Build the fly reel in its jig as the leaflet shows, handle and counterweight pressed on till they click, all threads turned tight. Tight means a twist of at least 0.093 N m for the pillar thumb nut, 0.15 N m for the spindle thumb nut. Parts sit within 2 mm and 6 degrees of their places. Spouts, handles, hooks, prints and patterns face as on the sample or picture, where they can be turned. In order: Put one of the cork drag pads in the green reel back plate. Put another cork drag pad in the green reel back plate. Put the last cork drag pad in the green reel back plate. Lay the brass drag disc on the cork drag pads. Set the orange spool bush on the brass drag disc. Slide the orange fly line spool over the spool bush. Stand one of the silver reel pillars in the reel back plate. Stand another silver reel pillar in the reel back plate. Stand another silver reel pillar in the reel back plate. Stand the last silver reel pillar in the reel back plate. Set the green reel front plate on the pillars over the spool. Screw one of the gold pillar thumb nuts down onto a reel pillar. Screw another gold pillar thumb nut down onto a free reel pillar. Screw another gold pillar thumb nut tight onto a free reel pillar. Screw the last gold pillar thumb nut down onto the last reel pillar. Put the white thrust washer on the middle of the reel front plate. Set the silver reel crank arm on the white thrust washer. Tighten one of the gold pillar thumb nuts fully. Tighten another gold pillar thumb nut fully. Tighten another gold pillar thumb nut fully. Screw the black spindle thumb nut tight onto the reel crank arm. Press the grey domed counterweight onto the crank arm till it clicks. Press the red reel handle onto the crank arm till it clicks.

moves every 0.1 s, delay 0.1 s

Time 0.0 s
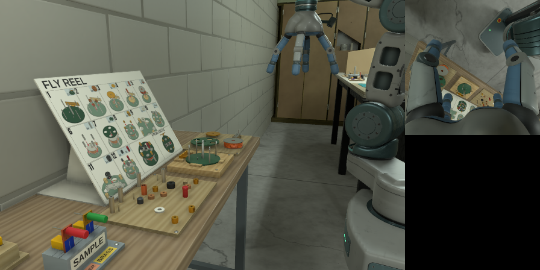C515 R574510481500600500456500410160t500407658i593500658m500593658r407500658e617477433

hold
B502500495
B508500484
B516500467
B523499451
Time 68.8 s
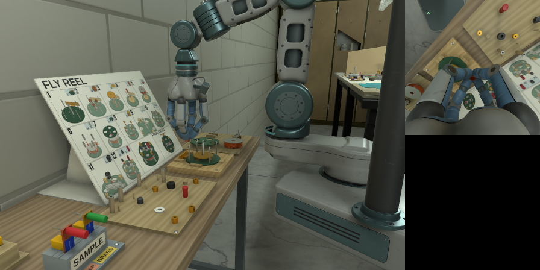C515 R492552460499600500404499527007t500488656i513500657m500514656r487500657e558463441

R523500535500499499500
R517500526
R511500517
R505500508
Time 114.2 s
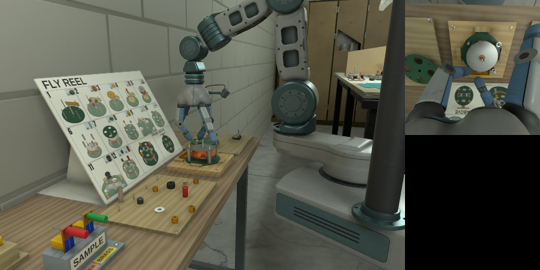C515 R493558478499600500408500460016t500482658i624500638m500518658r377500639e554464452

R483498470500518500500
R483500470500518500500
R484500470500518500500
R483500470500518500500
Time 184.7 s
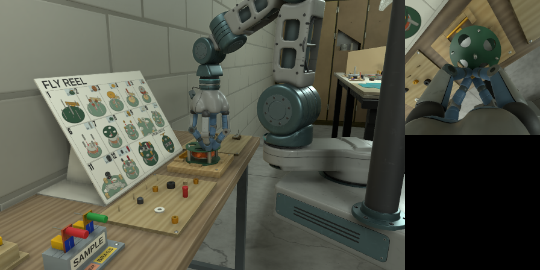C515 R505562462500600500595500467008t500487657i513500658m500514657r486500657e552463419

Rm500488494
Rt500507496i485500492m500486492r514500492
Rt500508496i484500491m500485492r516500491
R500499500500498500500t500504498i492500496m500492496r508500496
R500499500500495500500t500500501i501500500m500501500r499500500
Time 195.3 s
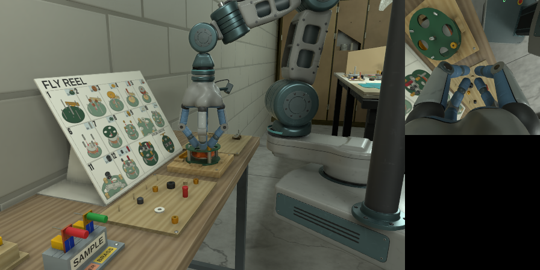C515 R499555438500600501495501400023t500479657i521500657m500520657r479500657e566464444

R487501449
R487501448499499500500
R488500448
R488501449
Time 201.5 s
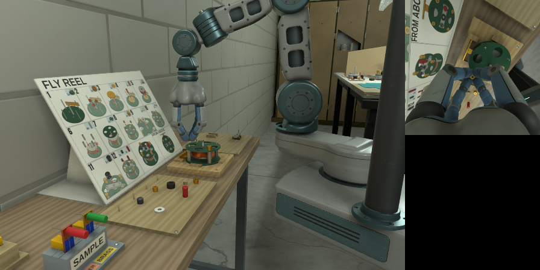C515 R490558467500600500577500436008t500487657i513500657m500514657r486500657e555464455

R501509500
R501506500
hold
R500501500
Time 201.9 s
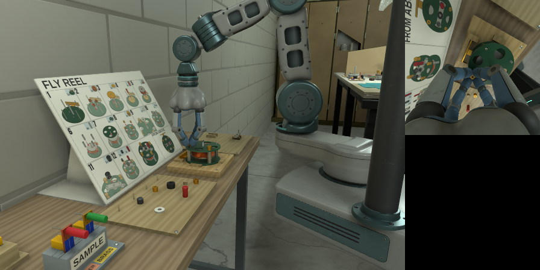C515 R490561467500600500577500436008t500487657i513500657m500514657r486500657e554464455

hold
hold
R500501500
R500503500
hold
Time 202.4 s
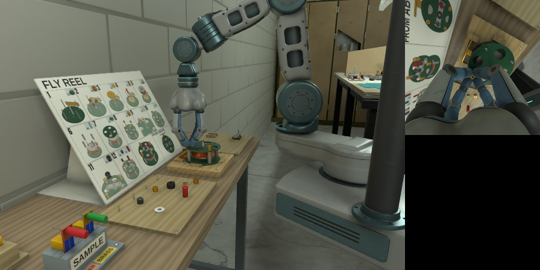C515 R490561467500600500577500436008t500487657i513500657m500514657r486500657e553464455

hold
R500501500500513500500
R500501500500527500500
R500501500500541500500
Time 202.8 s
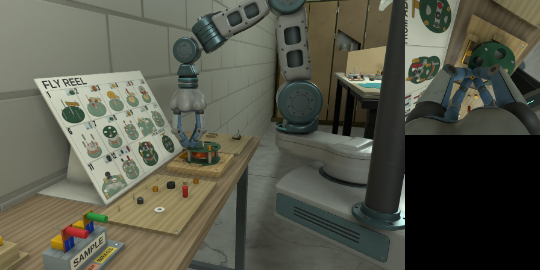C515 R490562467500600500568500427008t500487657i513500657m500514657r486500657e553464455

R500501500500551500500e496499490
R500501500500556500500
R500501500500557499500
R500501500500557500500
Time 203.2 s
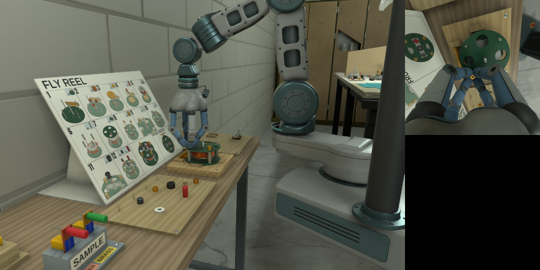C515 R490562467500600500502500400008t500487657i513500657m500514657r486500657e552464451

R500501500500557500500
R500500500500557500500
R499501500500557500500
R500501500500557500500
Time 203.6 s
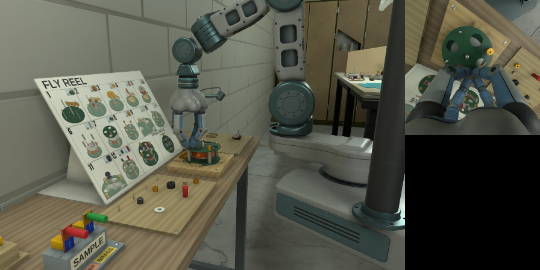C515 R490562467500600500427500431008t500487657i513500657m500514657r486500657e551463447

R500500500500557500500
R500500500500556500500
R500501500500556500500
R500501500500556500500
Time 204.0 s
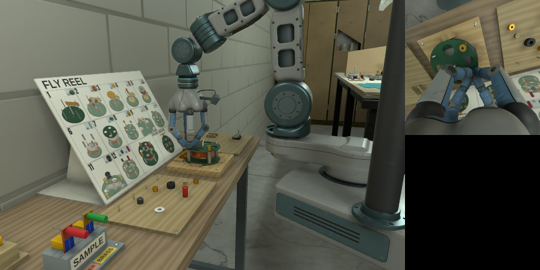C515 R490562467500600500400500507008t500487657i513500657m500514657r486500657e549463443

R500500501500557500500
R500500501500557500500
R500501501500556500500
R500501501500556500500
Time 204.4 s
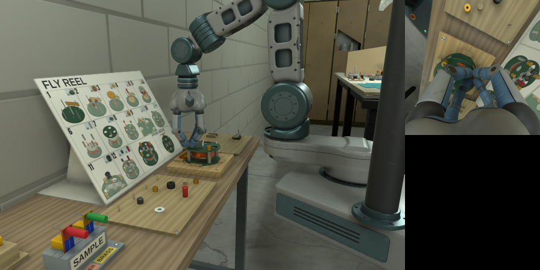C515 R490562467500600500438500578008t500487657i513500657m500514657r486500657e547463439

R500500501500557500500m500489494r510500495
R500500500500557500500
R500501500500556500500
R501501500500556500500
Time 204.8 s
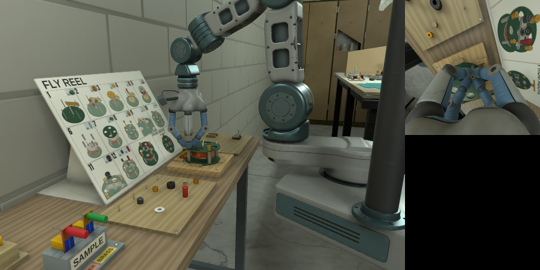C515 R490562467500600500516500599008t500487657i513500657m500514657r486500657e545464435

R501500500501556500500
R500500500501556500500
R500500500500557500500
R500500500500557500500
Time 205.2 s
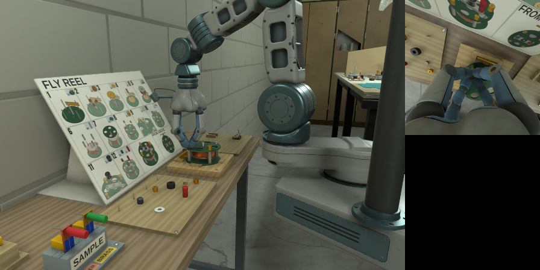C515 R490562467500600500583500556008t500487657i513500657m500514657r486500657e543464431

R500501500500555500500
R500500500501548500500
R500500500500538500500
R500500500500522500500
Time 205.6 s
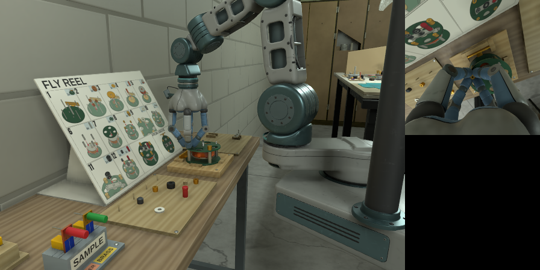C515 R490562467500600500599500484008t500487657i513500657m500514657r486500657e541464429

hold
hold
R500500500500500500500
hold
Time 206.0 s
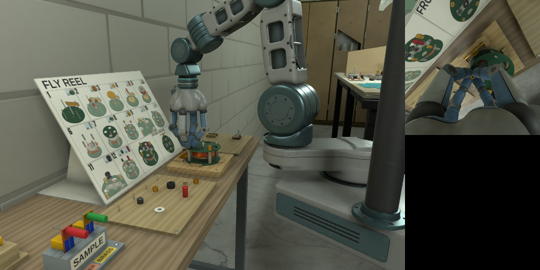C515 R490562467500600500596500471008t500487657i513500657m500514657r486500657e541464429

hold
R500500500500496500500t500505497i492500496m500492495r508500496
R500500500500491500500t500502499i497500499m500497499r503500499
R500500500500483500500t500499500i501500500m500501500r499500500
R500500500500474500500t500497500i503500500m500503500r497500500
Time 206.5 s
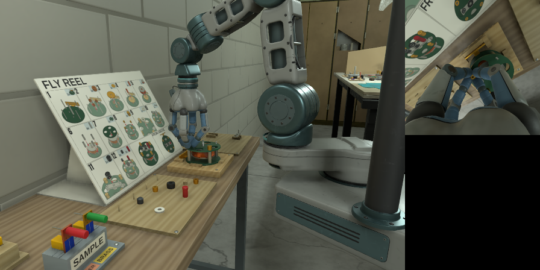C515 R490562467500600500599500484010t500486657i514500657m500515657r485500657e541464429

R500500500500462500500t500495500i505500500m500505500r495500500
R500500500500452500500t500493500i507500500m500507500r493500500
R500500500500447500500i505500500m500504500r495500500
R500500500500447500500
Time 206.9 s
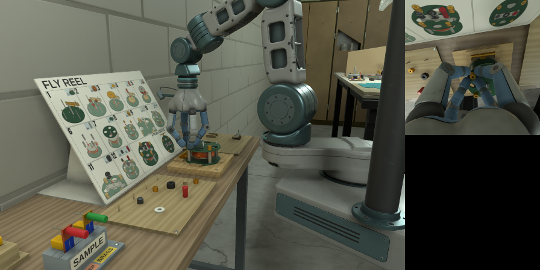C515 R490562467500600500588500547022t500480657i520500657m500521657r479500657e543464431

R500500501500447500500
R500500501500446500500
R501500500499446500500
R501500500499447500500
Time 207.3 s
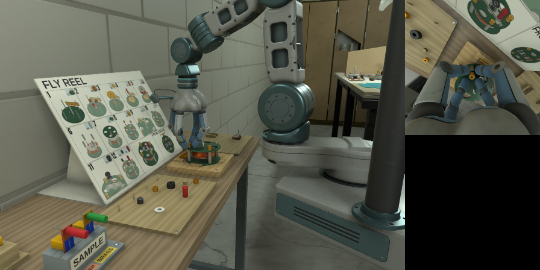C515 R490562467500600500529500596023t500478657i521500657m500521657r479500657e545464435

R500500500500447500500
R500500500500447500500
R500500500500447500500e503500506
R500500500500446500500
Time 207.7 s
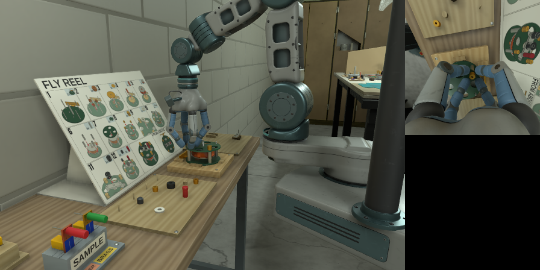C515 R490562467500600500453500588023t500478657i521500657m500521657r479500657e547463438

R500500500500446500500
R500500500500447500500
R500500500500447500500
R500500500500447500500
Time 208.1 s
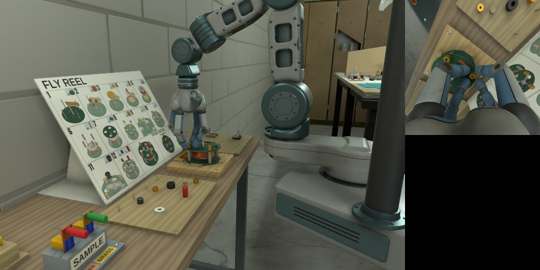C515 R490562467500600500404500529023t500478657i521500657m500521657r479500657e549463442

R500500500500447500500
R500500501500446500500
R500500500500446500500
R500500500500447500500
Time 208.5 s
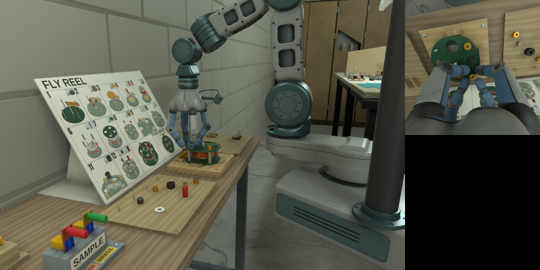C515 R490562467500600500412500453023t500478657i521500657m500521657r479500657e550463446

R500500500500447500500
R500500500500447500500
R500500500500447500500
R500500500500447500500
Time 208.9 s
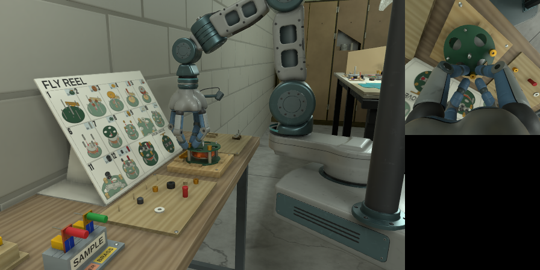C515 R490562467500600500470500404023t500478657i521500657m500521657r479500657e552464450

R500500500500446500500
R501500500500446500500
R501500500500447500500
R500500500500448500500
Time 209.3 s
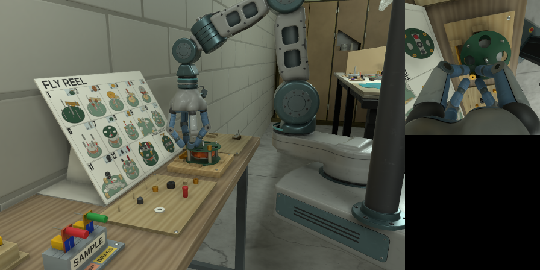C515 R490562467500600500547500412023t500478657i521500657m500521657r479500657e552464454

R500500500500454500500
R500500500500464500500
R500500500500479500500
hold
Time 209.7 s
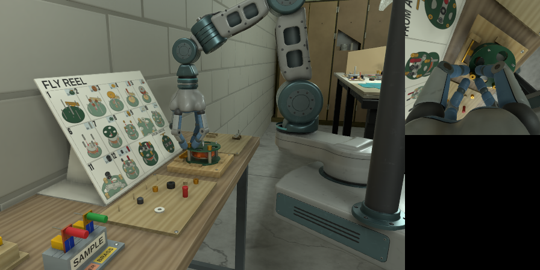C515 R490562467500600500585500447023t500478657i521500657m500521657r479500657e553464455

hold
hold
Rt500504500i496500500m500496500r504500500
hold
Rt500504500
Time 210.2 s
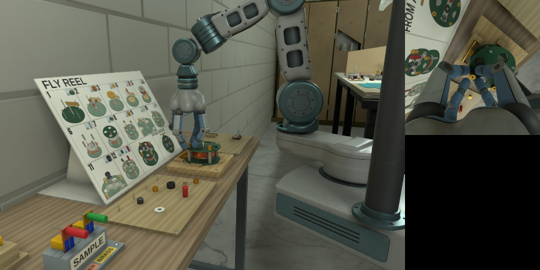C515 R490562467500600500585500448018t500481657i519500657m500519657r481500657e553464455

Rt500504500i496500500m500496500r504500500
Rt500504500i496500500r504500500
Rt500504500i496500500m500496500
Rt500504500i496500500m500496500r504500500
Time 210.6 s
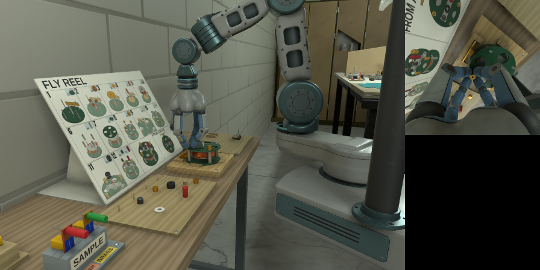C515 R490562467500600500585500448011t500485657i515500657m500516657r485500657e553464455

Rt500501500i499500500m500499500r501500500
Rt500504498i494500497m500494497r506500497
Rt500507495i488500493m500488493r511500493
Rt500510494i485500491m500485491r514500491
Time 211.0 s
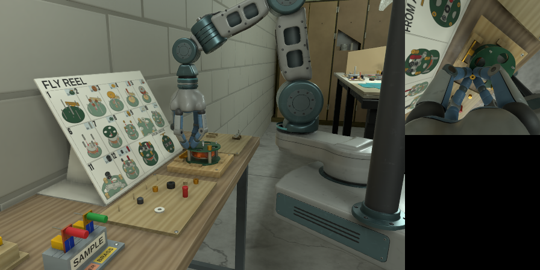C515 R490562467500600500585500448009t500486657i514500657m500514657r486500657e553464455

Rt500509495m500486492r513500493
R500499500500506501500t500508496m500487493
R500499500500518501500t500507497i489500494m500489494r510500495
R500499500500532500500t500505498i491500496m500492496r508500496
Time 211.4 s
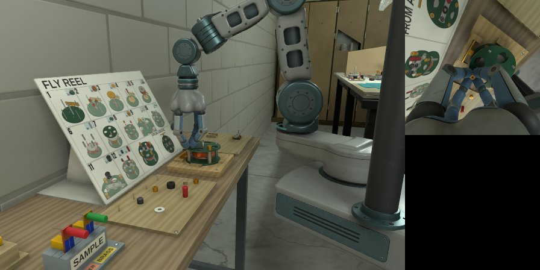C515 R490562467500600500579500438008t500487656i513500657m500514656r486500656e553464455

R500499500500545500500t500506497i491500495m500491495r509500495
R500499500500552500500t500507496i489500494m500489494r511500494e497499490
R500499500500555500500t500508496i487500493m500488493r512500494
R500499500500555500500t500508496m500487493
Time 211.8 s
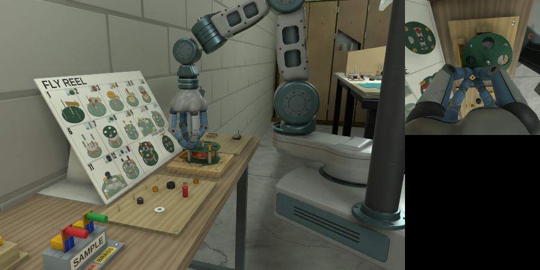C515 R490562467500600500519500402008t500487656i513500657m500514656r486500656e552464452

R500500500500555500500
R500499500500555500500i487500493r513500493
R500499500500555500500
R500499500500554500500
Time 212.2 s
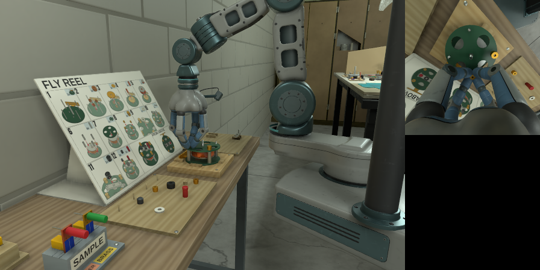C515 R490562467500600500442500418008t500487657i513500657m500514656r487500656e551464448

R500499500500554500500
R500499500500555500500
R500499500500555500500
R500499500500555500500
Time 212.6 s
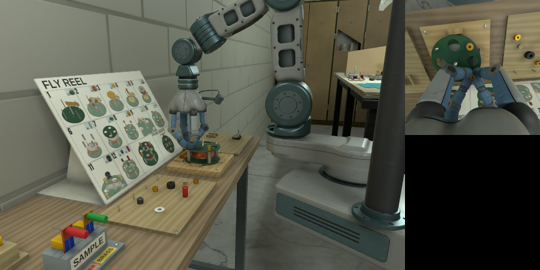C515 R490562467500600500401500485008t500487657i513500657m500514656r487500656e550463445

R500499500500555500500
R500499500500555500500
R500499500500554500500
R500499500500554500500
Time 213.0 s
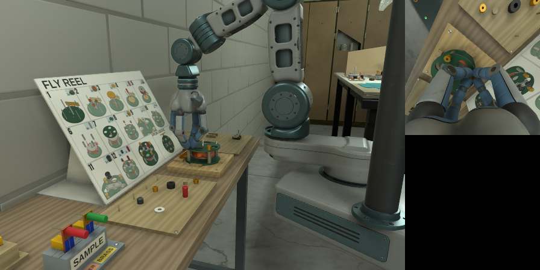C515 R490562467500600500420500561008t500487657i513500657m500514656r487500656e548463441

R500499500500555500500
R500499500500555500500
R500499500500555500500
R500499500500555500500
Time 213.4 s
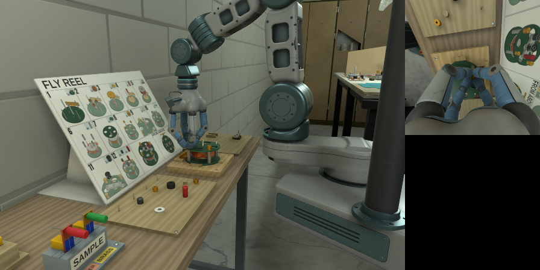C515 R490562467500600500489500599008t500487657i513500657m500514656r487500656e545464437

R501499500500555500500
R501499500501554500500
R500499500501554500500
R500499500500555500500
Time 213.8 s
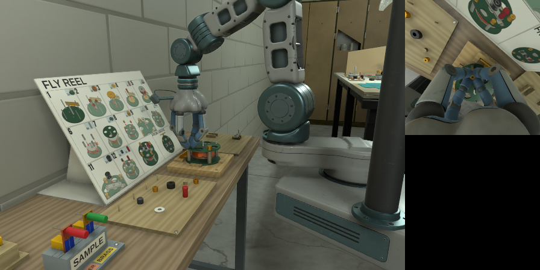C515 R490562467500600500563500577008t500487656i513500657m500514656r487500656e544464433

R500499500500555500500
R500499500500555500500
R500499500500555500500
R500499500500550500500
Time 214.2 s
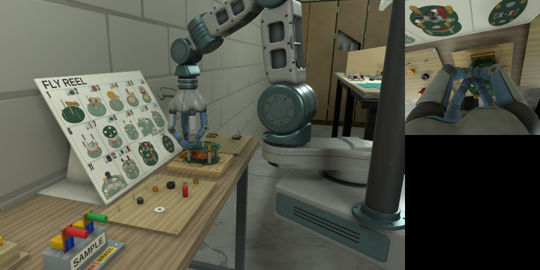C515 R490562467500600500600500508008t500487656i513500657m500514656r487500656e542464430

R501499500501543500500
R501499500501530500500
R500499500500514500500
hold
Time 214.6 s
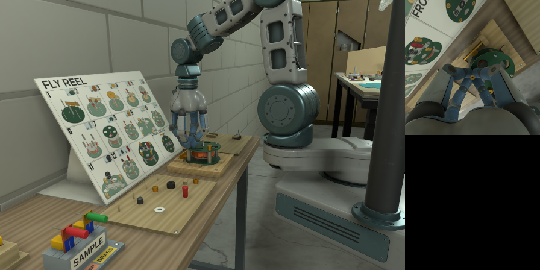C515 R490562467500600500593500464008t500487656i513500657m500514656r487500656e541464428

Rt500506497i489500494m500489494r510500495
Rt500505498i491500496m500491496r508500496
R500499500500500500500i491500495
Rt500504498i493500497m500493497r506500497
R501499500500496500500t500501499i498500499m500498499r502500499
R501499500500491500500t500499500i501500500m500501500r499500500
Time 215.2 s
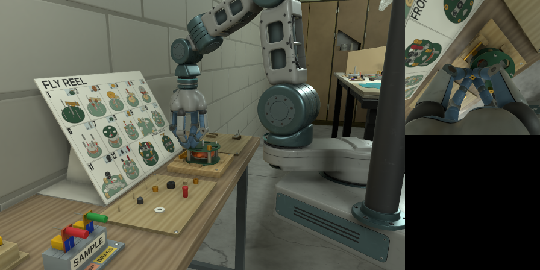C515 R490562467500600500593500464009t500486657i514500657m500514657r486500657e541464429

R500499500500483500500t500497500i503500500m500503500r497500500
R500499500500473500500t500495500i505500500m500505500r495500500
R500499500500461500500t500494500i506500500m500506500r494500500
R500500500500452500500m500504500r496500500
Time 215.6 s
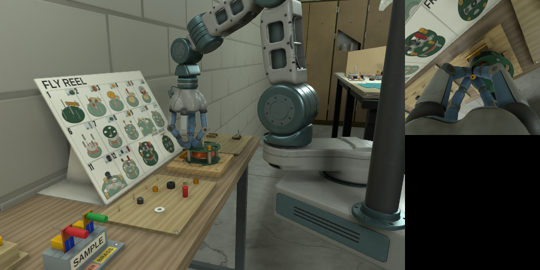C515 R490562467500600500600500495017t500482657i518500657m500518657r482500657e542464430

R500500500500447500500
R501500500500446500500r499500500
R501500500500446500500
R500500500500446500500
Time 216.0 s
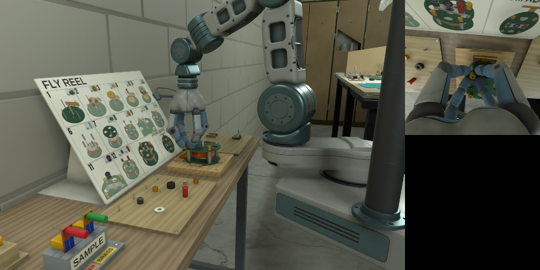C515 R490562467500600500575500566023t500479657i521500657m500521657r479500657e544464432

R500500500500445500500
R500500500500446500500
R500500501500446499500
R500500501500446499500
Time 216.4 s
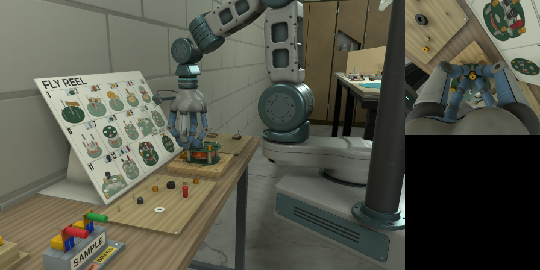C515 R490562467500600501506499600023t500479657i521500657m500521657r479500657e546463436

R500500500499446500500
R500500500499446500500
R500500500500446500500
R500500500500446500500e503500506
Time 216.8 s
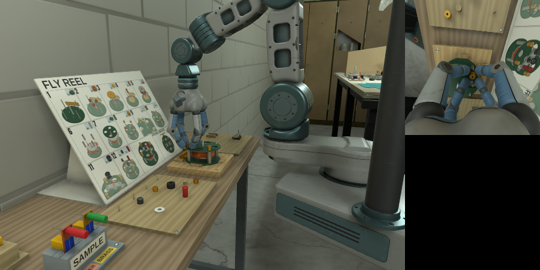C515 R490562467500600500433500574023t500479657i521500657m500521657r479500657e548463440

R500499500500446500500
R500500500500446500500
R500500501500446500500
R501500501500446500500
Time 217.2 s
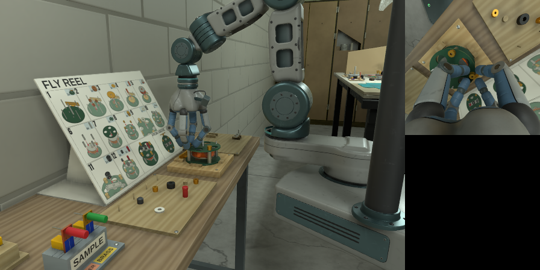C515 R490562467500600500400500504023t500479657i521500657m500521657r479500657e549463444

R500500500500446500500
R500500500500446500500
R500500500500446500500
R500500500500446500500
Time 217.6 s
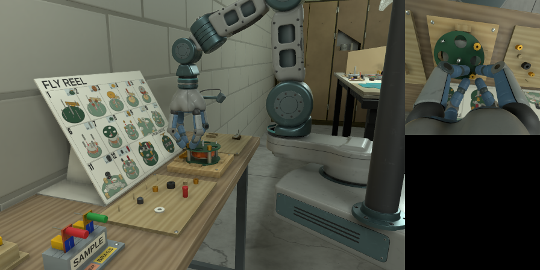C515 R490562467500600500427500431023t500479657i521500657m500521657r479500657e551464448

R500500500500446500500
R500500500500446500500
R501500500500446500500
R501500500500446500500
